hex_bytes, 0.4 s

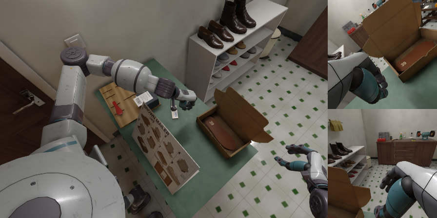R 468 706 166, -25 82 52, 84 -8 53, 50, tips 21 23 153, 30 93 154, 6 93 154. L 78 789 469, 1 100 0, -93 1 -38, 0, tips 22 -46 153, 30 -65 155, 6 -67 154. Base. Camera 1735, -6 86 51, 100 7 0

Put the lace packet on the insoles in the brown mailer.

80080080080080080095A8008008008008008008008008006B38909097FC7FD98EE8580185280080077F7FF8007877FF800800800
